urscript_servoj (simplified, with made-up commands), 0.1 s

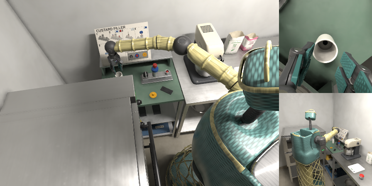R joints 97 -3 70 47 109 81 -134, 935 160 176, 0 0 -100, -2 100 0, 50. Torso joints 778. Base. Camera 18 475 1213, 49 -26 -83, -57 -82 -8
servoj([1.6906, -0.0446, 1.2304, 0.8239, 1.8983, 1.4055, -2.3371])
rq_move(141)
set_torso([0.778])
set_base([0.000, 0.000, 0.0000])

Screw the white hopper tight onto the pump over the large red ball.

servoj([1.6859, -0.0448, 1.2294, 0.8223, 1.8967, 1.4024, -2.3384])
rq_move(64)
set_base([0.000, 0.000, -0.0004])
